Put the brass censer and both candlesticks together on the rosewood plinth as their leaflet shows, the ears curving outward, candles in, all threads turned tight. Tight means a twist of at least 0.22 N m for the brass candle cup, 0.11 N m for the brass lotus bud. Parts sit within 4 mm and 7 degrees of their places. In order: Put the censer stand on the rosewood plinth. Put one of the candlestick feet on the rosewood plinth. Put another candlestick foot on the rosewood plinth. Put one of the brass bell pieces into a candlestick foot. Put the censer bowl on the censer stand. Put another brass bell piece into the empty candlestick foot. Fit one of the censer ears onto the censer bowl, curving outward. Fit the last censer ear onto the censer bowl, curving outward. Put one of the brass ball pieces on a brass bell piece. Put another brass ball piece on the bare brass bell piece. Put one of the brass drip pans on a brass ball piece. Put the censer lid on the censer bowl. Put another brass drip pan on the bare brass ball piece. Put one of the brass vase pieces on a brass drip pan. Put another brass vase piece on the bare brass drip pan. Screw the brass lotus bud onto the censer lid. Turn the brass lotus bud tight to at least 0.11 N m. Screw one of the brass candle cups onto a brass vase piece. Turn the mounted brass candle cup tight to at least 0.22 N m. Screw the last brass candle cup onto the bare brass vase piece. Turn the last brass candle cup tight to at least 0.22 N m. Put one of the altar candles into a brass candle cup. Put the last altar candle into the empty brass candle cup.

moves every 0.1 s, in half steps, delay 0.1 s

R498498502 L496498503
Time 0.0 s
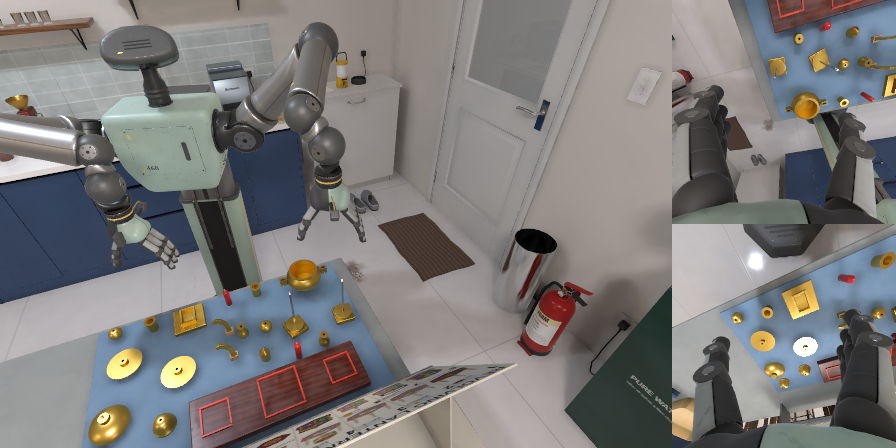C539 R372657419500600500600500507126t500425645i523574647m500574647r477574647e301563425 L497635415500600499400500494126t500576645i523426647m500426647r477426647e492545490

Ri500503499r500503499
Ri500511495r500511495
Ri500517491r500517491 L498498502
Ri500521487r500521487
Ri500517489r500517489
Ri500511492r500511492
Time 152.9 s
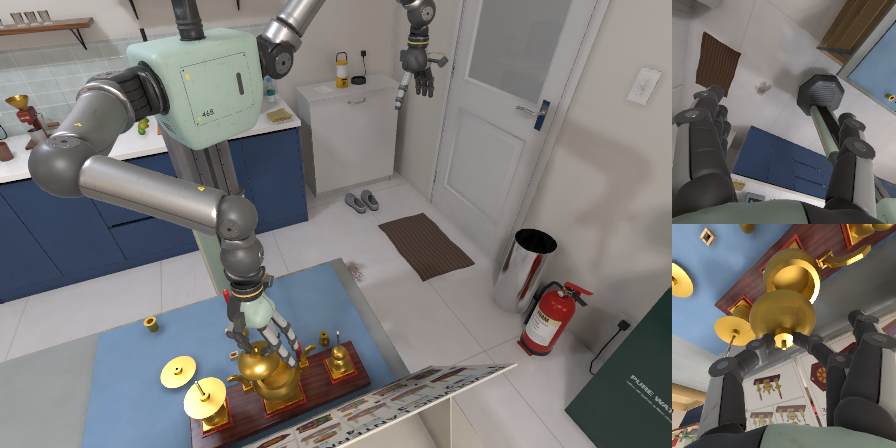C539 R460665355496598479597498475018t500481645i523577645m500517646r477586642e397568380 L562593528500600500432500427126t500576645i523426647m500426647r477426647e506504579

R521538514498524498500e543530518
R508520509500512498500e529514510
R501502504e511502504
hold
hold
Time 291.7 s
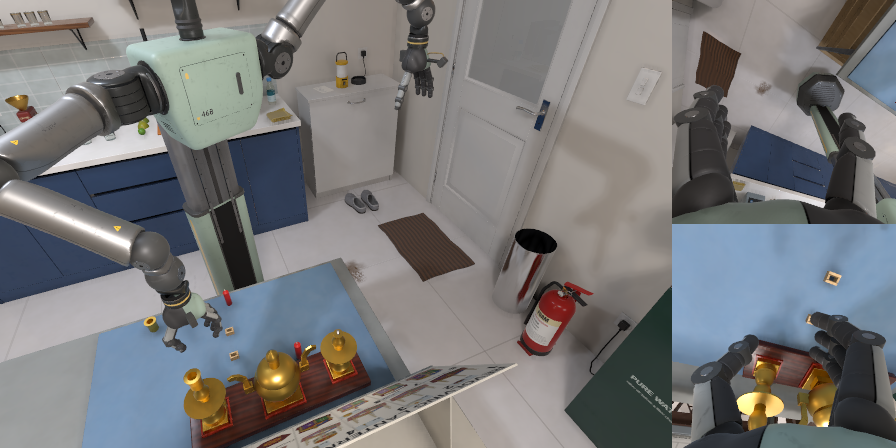C539 R411686379500600500572500569065t500460645i523538646m500543647r477539646e350571379 L562593528500600500432500427126t500576645i523426647m500426647r477426647e506504579

hold
Rm500497500
R498500500m500497500
R498502500
hold
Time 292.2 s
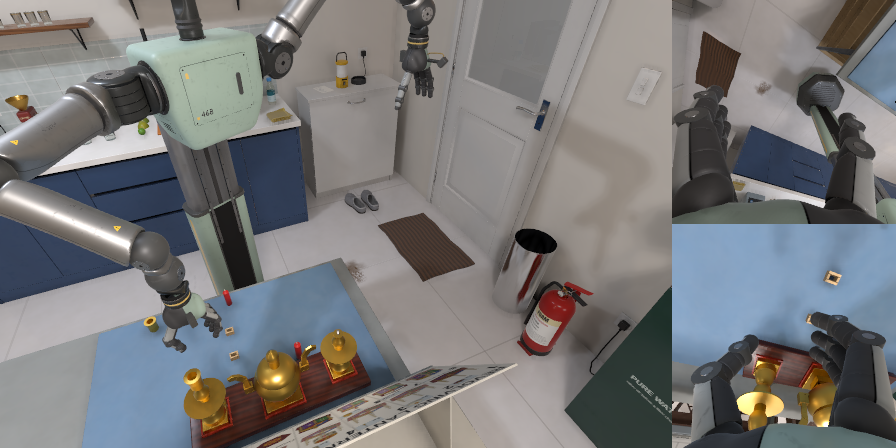C539 R411686379500600500573500569061t500460645i523538646m500539647r477539646e350571379 L562593528500600500432500427126t500576645i523426647m500426647r477426647e506504579

hold
hold
B500500497
B500500485
B500500468
B500500453
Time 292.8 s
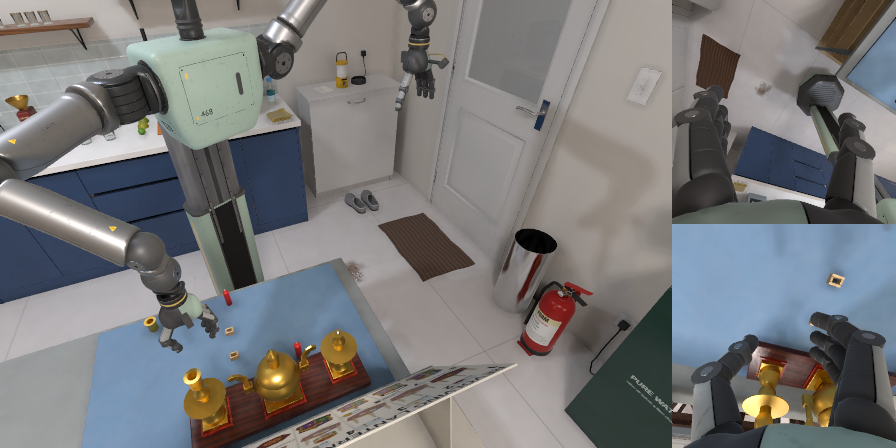C539 R405686378500600500576500565061t500460645i523538646m500538647r477539646e344571382 L563593521500600499429500430126t500576645i523426647m500426647r477426647e509504574

B500499442
B501499436
B501499433
B500500439
B500500446
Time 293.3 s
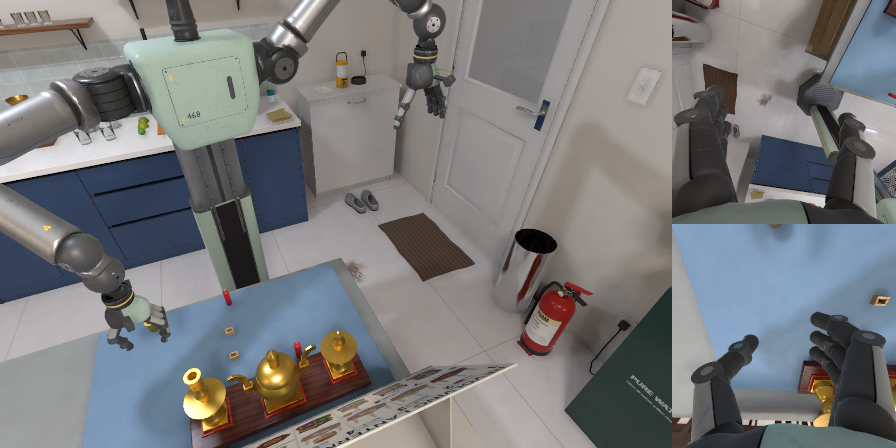C539 R375687379500600500588500548060t500460645i523538646m500538647r477539646e320571394 L559593485500600500416500446126t500576645i523426647m500426647r477426647e517504552

B500500461
B500499478
hold
hold
hold
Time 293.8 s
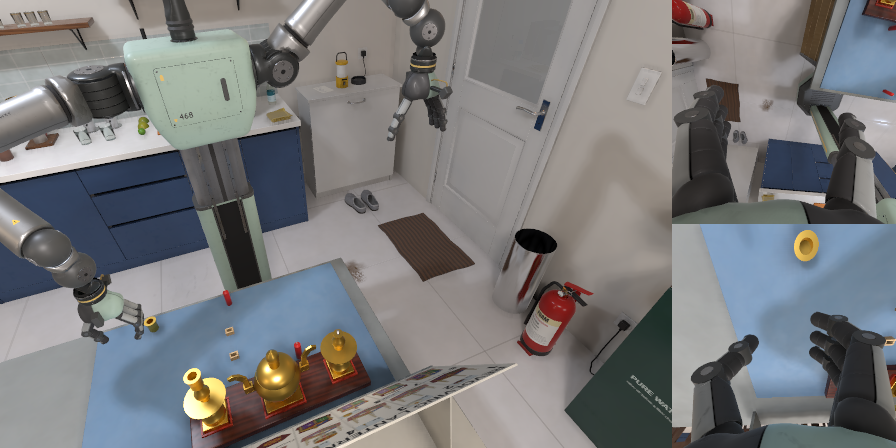C539 R361687382501600500592499539060t500460645i523538646m500538647r477539646e304571404 L554593470500600500411500455126t500576645i523426647m500426647r477426647e520504537

hold
hold
hold
R497506515500480500500t500501500i500499500m500499500r500499500
R498516529500458500500t500505500i500495500m500495500r500495500
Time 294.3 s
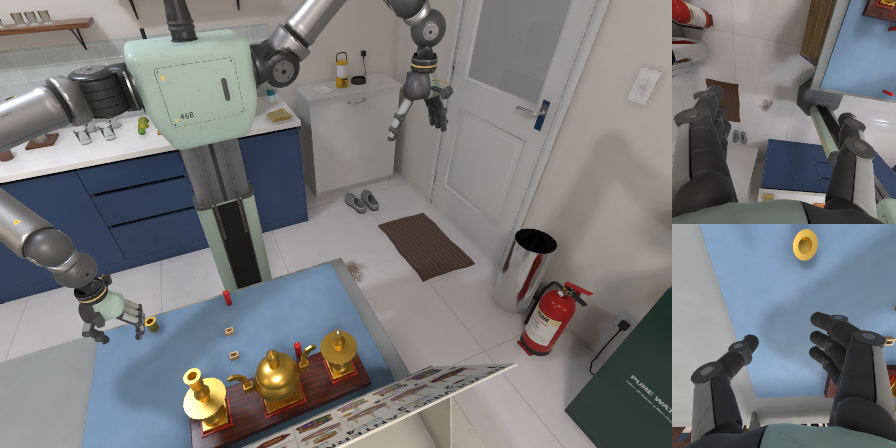C539 R361687383501600500591500541060t500460645i523538646m500538647r477538646e304571404 L555593470500600500411500455126t500576645i523426647m500426647r477426647e520504537

R499524543500440500500
R499528553500426500500t500505500i500495500m500495500r500495500
R498530558500418500500i500498500m500498500r500498500e495520505
R496532560500416500500t500511498i500495499m500494499r500495499e499522504
R498532560500416498500t500501500i500499500m500499500r500499500e499520504
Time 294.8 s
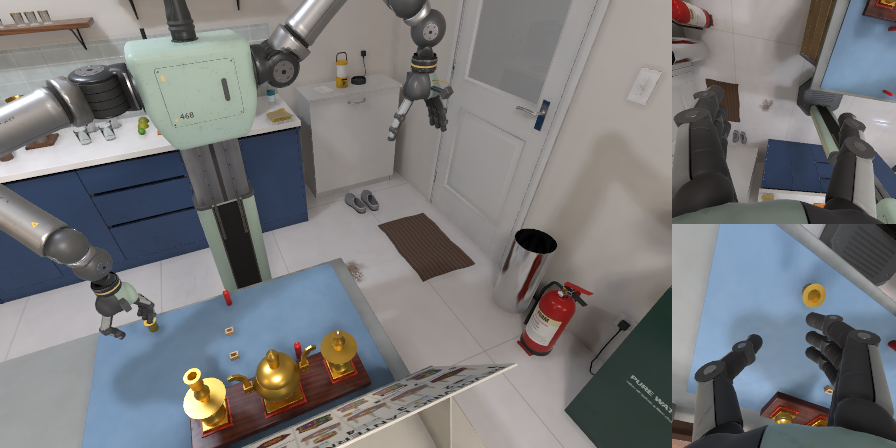C539 R361694395500600500549500587050t500466645i523533646m500533647r477533647e304574405 L555593470500600500411500455126t500576645i523426647m500426647r477426647e520504537

R498532558500418498500t500507499i500496500m500496500r500496500e497524507
R498526547500432500500t500497501i500501501m500501501r500500501e499522504
R499518535500450500500m500501500
R500510520500472500500r500501500
Ri500501500
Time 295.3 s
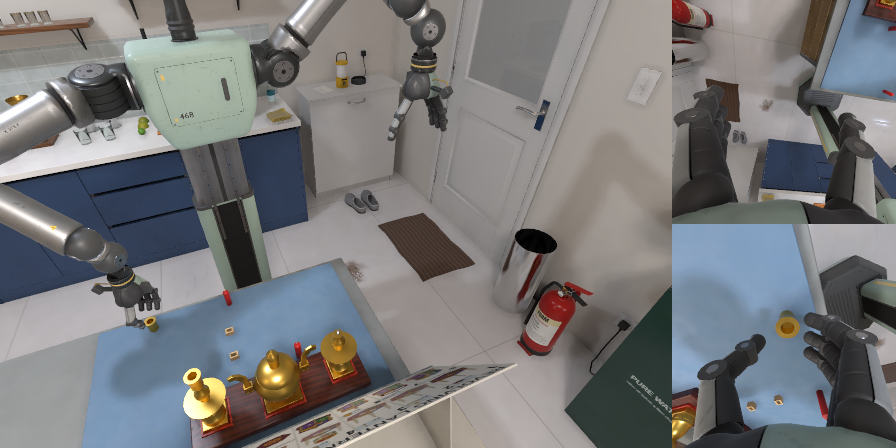C539 R360701407500600500490500600045t500468645i523531647m500531647r477531647e303579406 L555593470500600500411500455126t500576645i523426647m500426647r477426647e521504537

hold
R498498500
hold
hold
R498518500
R498538500
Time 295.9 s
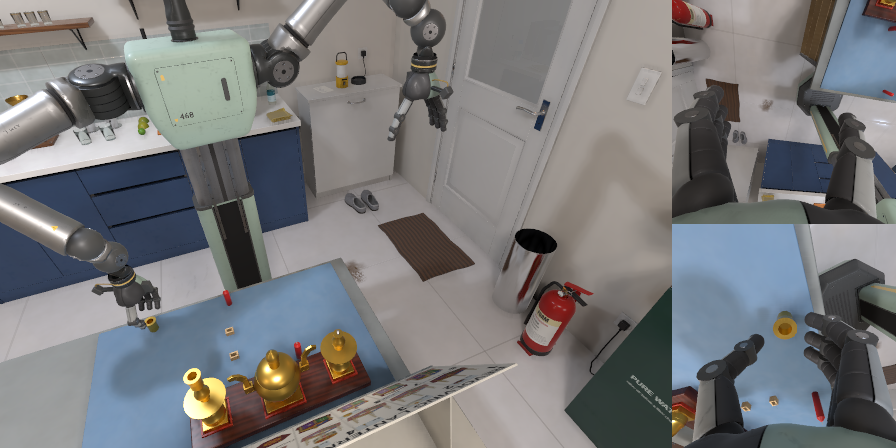C539 R360702408500600500489500599047t500467645i523532647m500532646r477531647e304580406 L555593470500600500411500455126t500576645i523426647m500426647r477426647e521504537

R498540500
R500530500
R500518502
R498504502
hold
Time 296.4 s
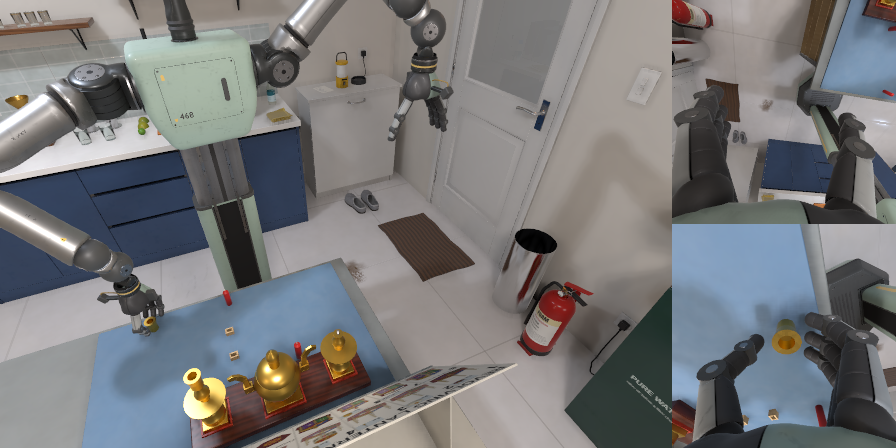C539 R361710407500600500489500599047t500467645i523532647m500532646r477531647e307584405 L555593470500600500411500455126t500576645i523426647m500426647r477426647e520504537

hold
R500500502500498498500t500502500i500498500m500498500r500498500
Rt500505500i500494500m500495500r500495500
hold
Rt500505500i500494500m500495500r500495500
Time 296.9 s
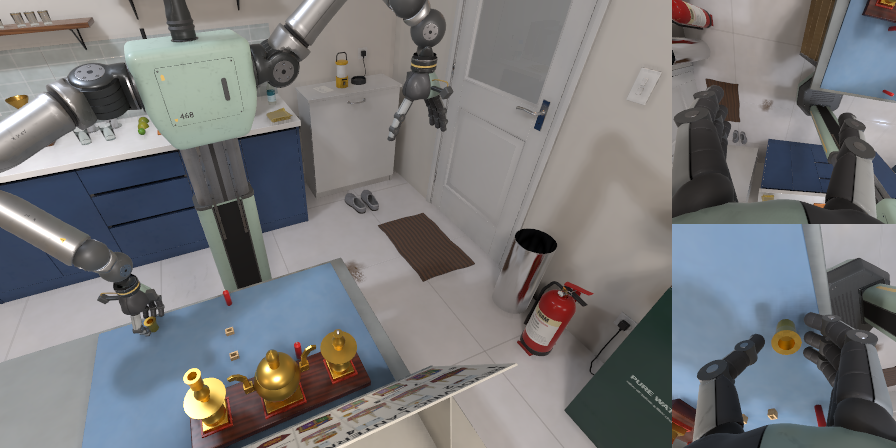C539 R361710407501600500488500599042t500469645i523529647m500529646r477529647e306584406 L555593470500600500411500455126t500576645i523426647m500426647r477426647e521504537

Rt500505500i500494500m500495500r500495500
Rt500505500i500494500m500495500r500495500
Rt500505500i500494500m500495500r500495500
R498498502500498500500t500505500i500494500m500495500r500495500
Rt500505500i500494500m500501500r500495500e495506505
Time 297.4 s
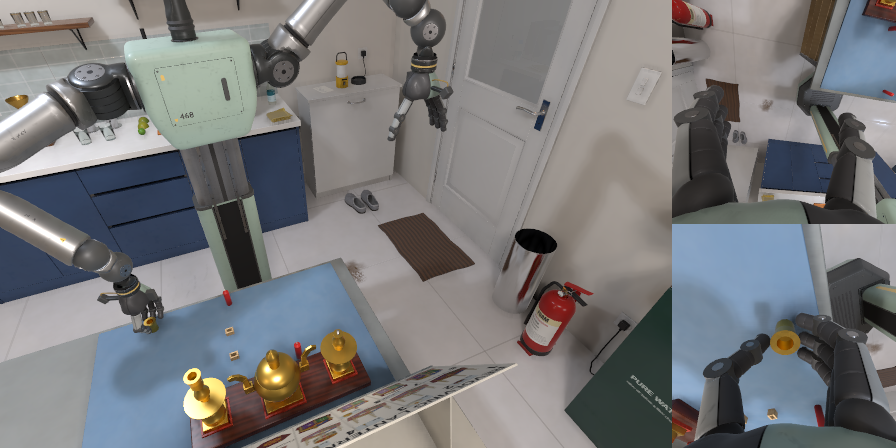C539 R360710407501600500488500599031t500475645i523521647m500524647r477522647e306584406 L555593470500600500411500455126t500576645i523426647m500426647r477426647e521504537

Rt500501500i500494500m500501500r500495500
Ri500494500r500495500
Rt500499500i500494500r500495500
Ri500494500r500495500
Ri500494500r500495500
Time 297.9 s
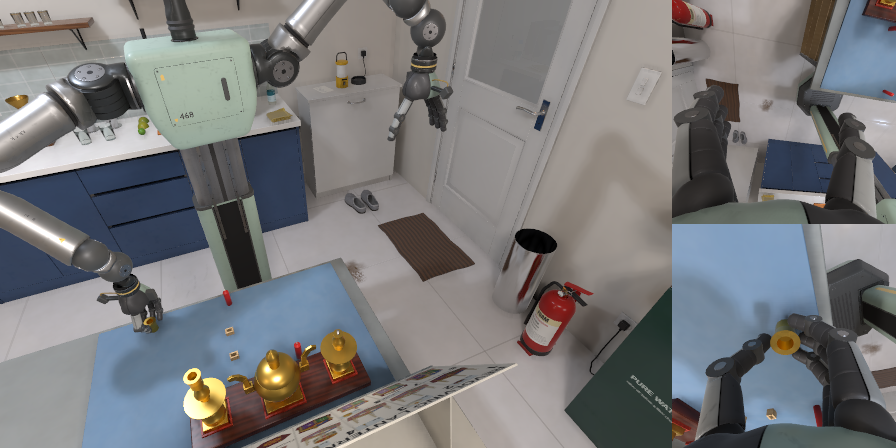C539 R360710407501600500487500599030t500477645i523512647m500524647r477515647e305585406 L555593470500600500411500455126t500576645i523426647m500426647r477426647e521504537

R500500500500498500500i500494500r500495500
Ri500495500r500495500
Rr500495500
R498498502r500495500
Rt500504499i500498499m500498500r500499500
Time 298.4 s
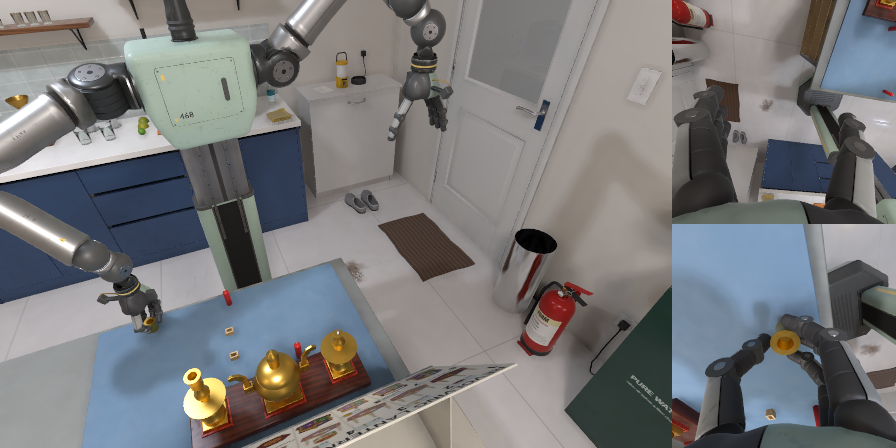C539 R360710407501600500486500599030t500477645i523505647m500524647r477508647e306585406 L555593470500600500411500455126t500576645i523426647m500426647r477426647e521504537

Rt500508498i500496498m500496499r500498499
Rt500510497i500495498m500495499r500498498
R500498502500498500500t500506498i500497499r500499499
R500496502t500506498i500498499m500493498r500499499
R500490502t500506498m500492498
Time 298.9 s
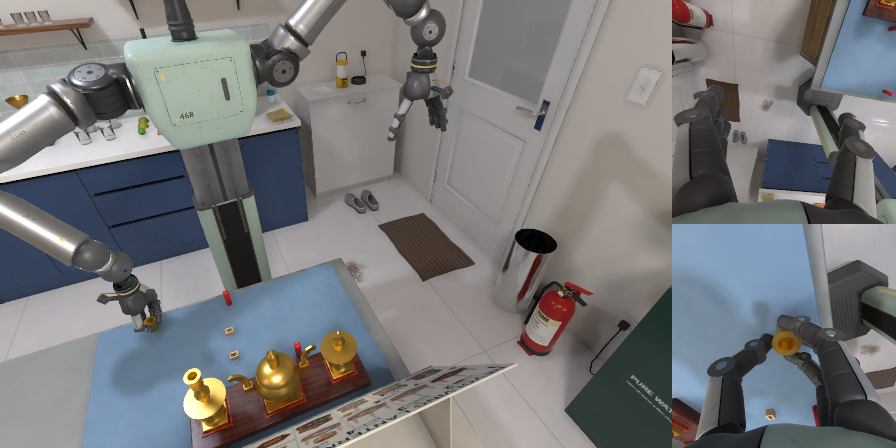C539 R360710407501600500486500599027t500480645i523502646m500524647r477505645e306585406 L555593470500600500411500455126t500576645i523426647m500426647r477426647e521504537

R500476500r500499500
R503464495498494500500t500507498
R518460478498476500500
R535464460500458500500t500508497i500498499m500491497r500498499
R550462445500446500500t500509497m500490497
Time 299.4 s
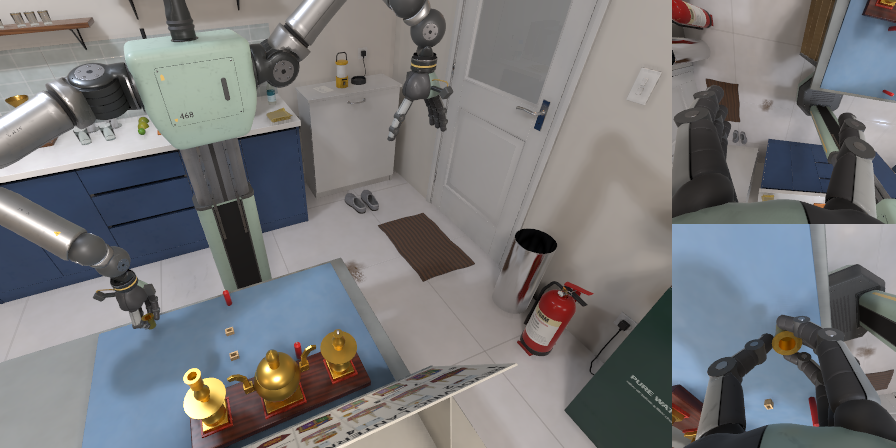C539 R362704405501600499477501597027t500480645i523501645m500524647r477505646e305582406 L555593470500600499411500455126t500576645i523426647m500426647r477426647e521504537

R554458438500438500500r500497499
R554458436500436500500r500498499
R554458436500436500500
R554456438500436500500
R553456440498436500500e559472471
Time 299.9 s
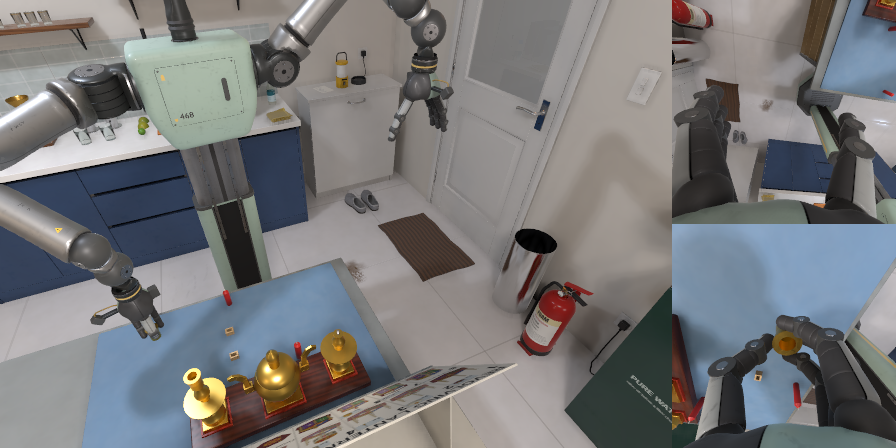C539 R378692387501600500425501566026t500481644i523501645m500524647r477503645e319576397 L555593469500600500411500455126t500576645i523426647m500426647r477426647e521504537

R554456438498436500500e562468473
R551460440498440500500e561470477
R543466450500450500500
R533474462500462500500
R516484480498478500500
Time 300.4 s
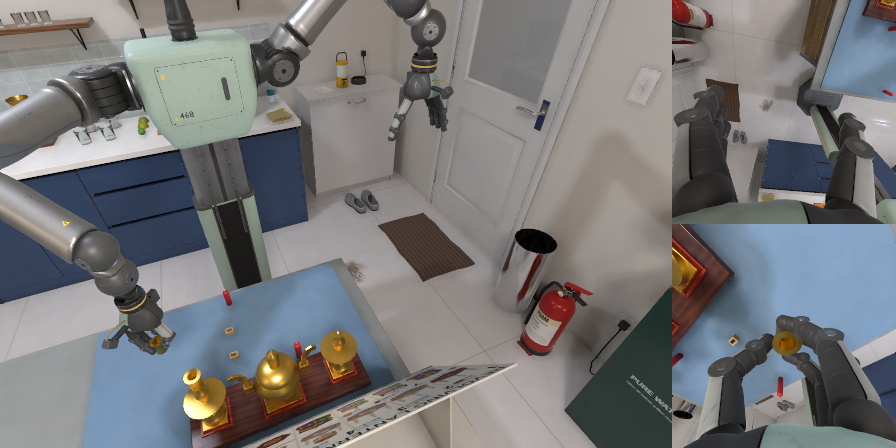C539 R392682371501600500402501518026t500481644i523501645m500524647r477503645e333569392 L555593470500600500411500455126t500576645i523426647m500426647r477426647e521504537

hold
hold
hold
hold
hold
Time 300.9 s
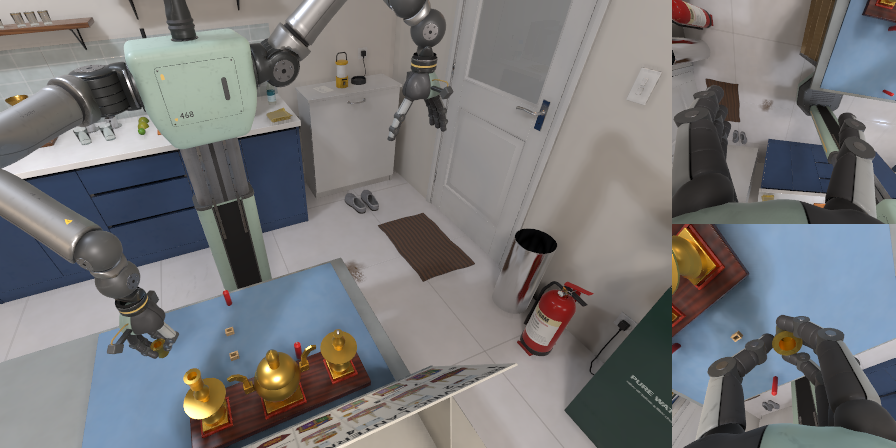C539 R393681370501600499401501512026t500481644i523501645m500524647r477503645e334568391 L555593470500600499411500455126t500576645i523426647m500426647r477426647e521504538

R498500500
Ri500499500m500489497
hold
hold
R498498502 B501502504
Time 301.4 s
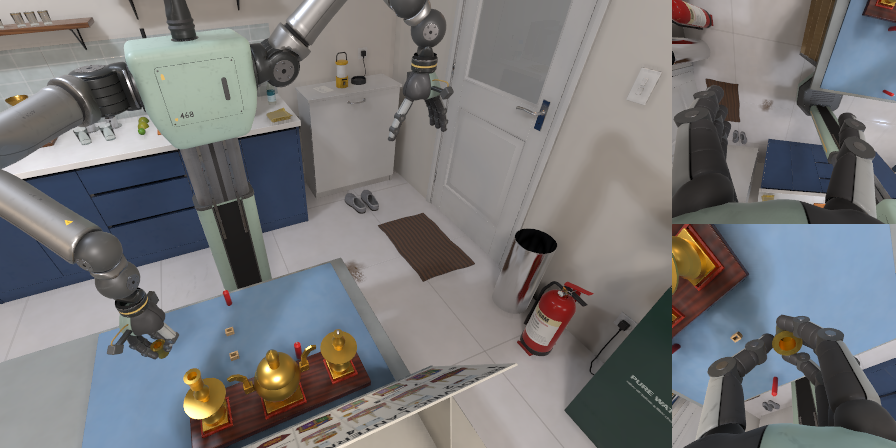C539 R393681370501600499401501512026t500481644i523501646m500524647r477503645e334568391 L555593470500600500411500455126t500576645i523426647m500426647r477426647e521504537

B502509516
B504519533
B506529549
R512494510500500502500 B508536560
B509539565
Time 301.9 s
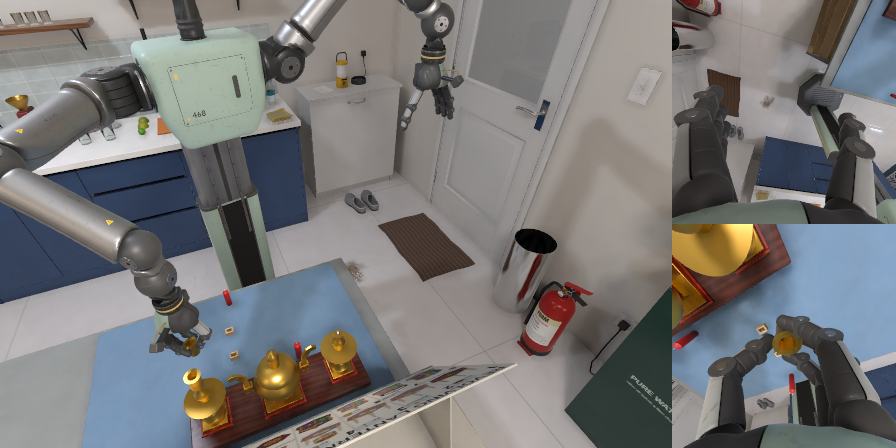C539 R418682372502600500400502501026t500481644i523501646m500524647r477503645e353568388 L567592489501600500416501445126t500576645i523426647m500426647r477426647e526504550

R501496504 B508539566
B507534559
B506529550
B504520535
B502509517
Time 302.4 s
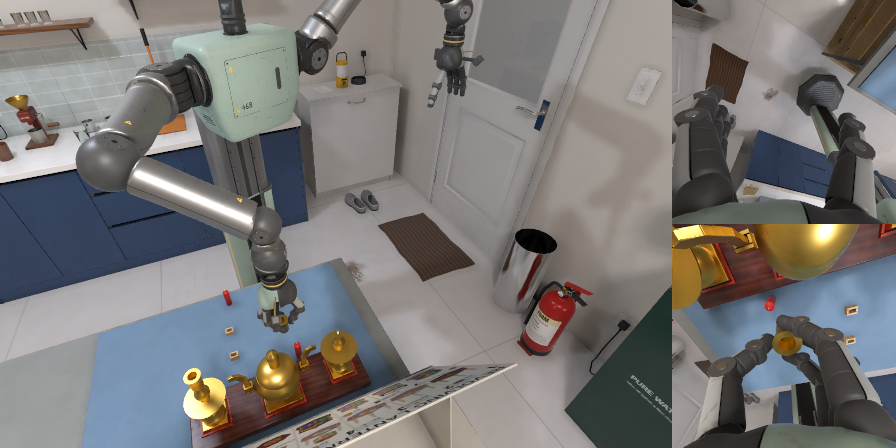C539 R468681387500600500402500479026t500481644i523501646m500524647r477503645e402568387 L589593534500600499430499428126t500576645i523426647m500426647r477426647e534504585

hold
hold
hold
hold
hold
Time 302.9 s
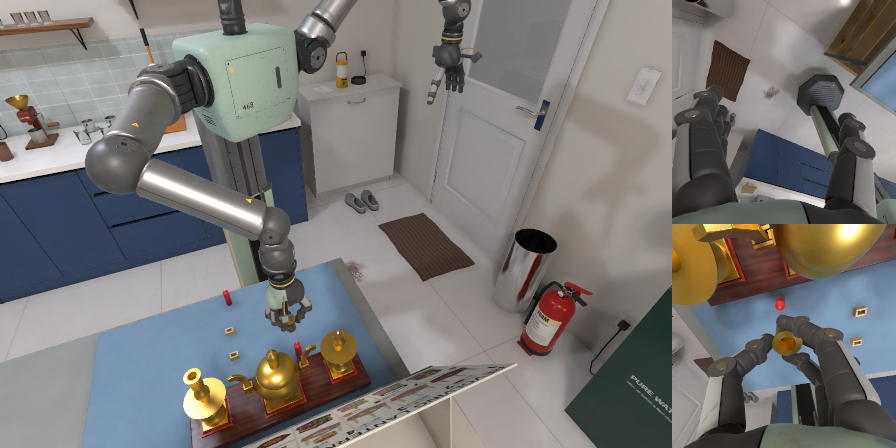C539 R470682387501600501403501478026t500481644i523501646m500524647r477503645e408568388 L588593536500600500431500427126t500576645i523426647m500426647r477426647e534503589

hold
hold
hold
Ri500499500m500488496r500500501
hold
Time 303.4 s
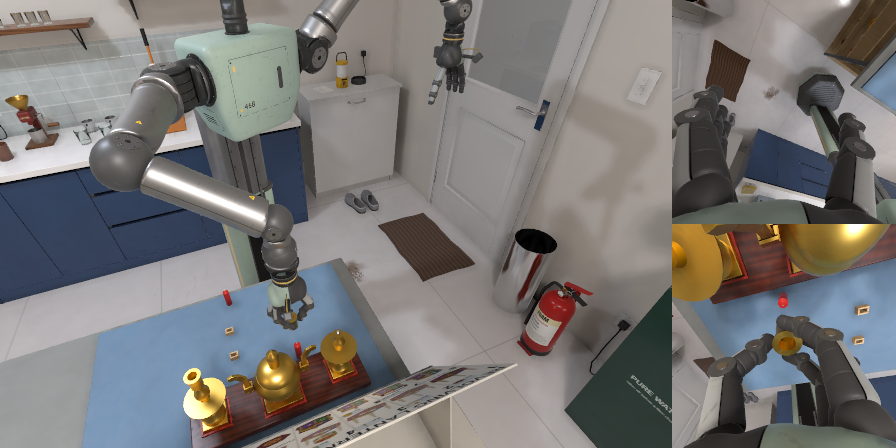C539 R471681388501600500403501477026t500481644i523501646m500524647r477503645e408568388 L590593537500600499431500427126t500576645i523426647m500426647r477426647e534504589

R505490497500494500500
R517478492500484500500
R530464486500474502500
R537456480500468502500
R544450476498464502500
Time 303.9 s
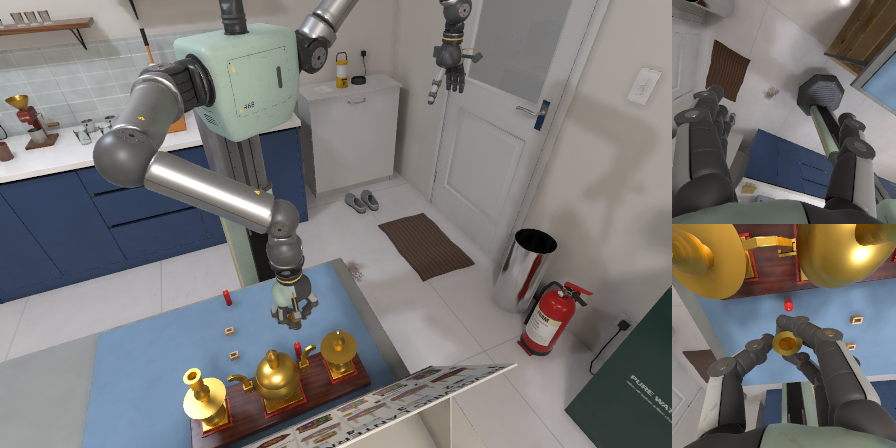C539 R477675385500600501408500461026t500481644i523501646m500524647r477503646e413564389 L589593537500600500431500427126t500576645i523426647m500426647r477426647e534504589

R542450477498462502500
R542450477500462502500r500499499
R540450477498462502500
R542450477498462502500
R542450477498462502500
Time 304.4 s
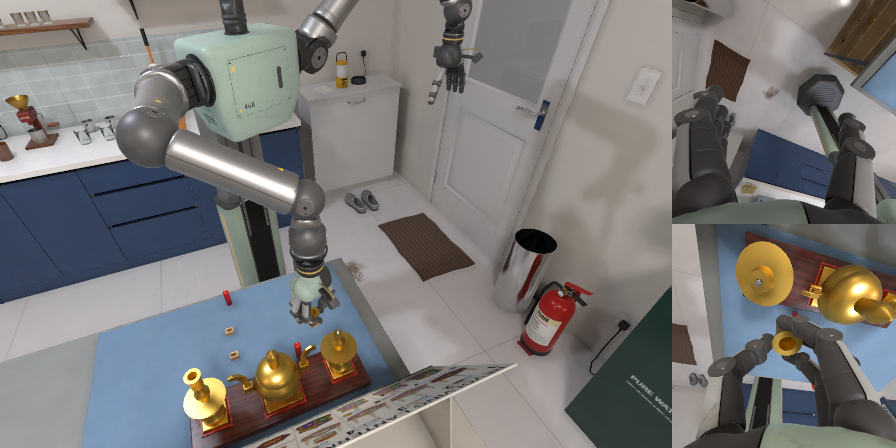C539 R489662378498600499428498431026t500481644i523501646m500524647r477503645e425556392 L589593537500600500431500427126t500576645i523426647m500426647r477426647e534504589

R542450477498464502500
R540452477498464502500
R534458479498468502500
R527464484498474500500
R514478491498484500500
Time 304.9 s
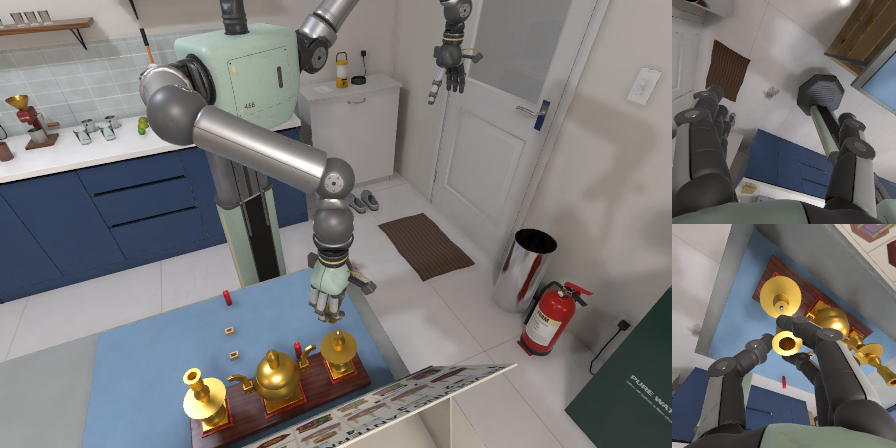C539 R500651372496600497452496412026t500481644i523501646m500524647r477503645e437550398 L590593537500600500431500427126t500576645i523426647m500426647r477426647e534504589

R504490497
hold
hold
hold
R496516501
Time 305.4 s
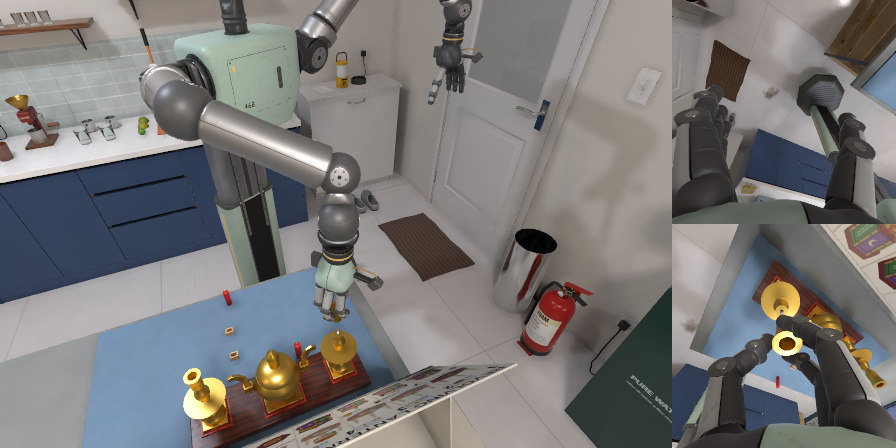C539 R501650372496600496455495411026t500481644i523501646m500524647r477503645e438550398 L589593537500600500431500427126t500576645i523426647m500426647r477426647e534504589

R498536502
R498544502
R496542501500500498500
R496536501i500500501
R496528501
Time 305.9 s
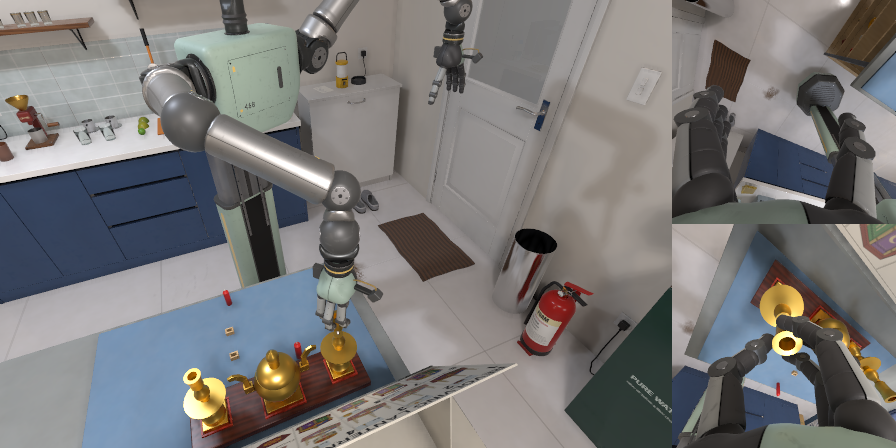C539 R501660372497600497455495411026t500481644i523501646m500524647r477503645e439556398 L590593537500600500431500427126t500576645i523426647m500426647r477426647e534504589

R496522503
R496516503
R496508501i500498499m500487497
R496506501
Rt500507498i500496497m500488497r500499500
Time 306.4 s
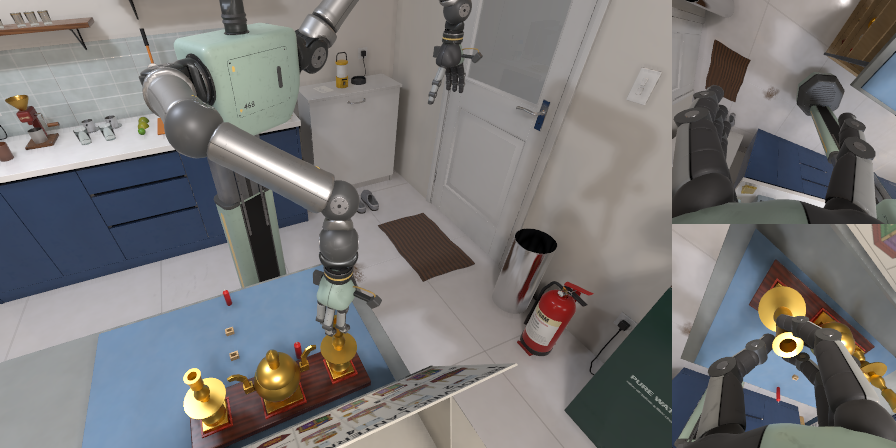C539 R501663372497600496455495411025t500482644i523501647m500524646r477503645e440558398 L589593537500600499431500427126t500576645i523426647m500426647r477426647e534504589

hold
R496500501
R496484501i500499500m500487496
R496466501
R496454501
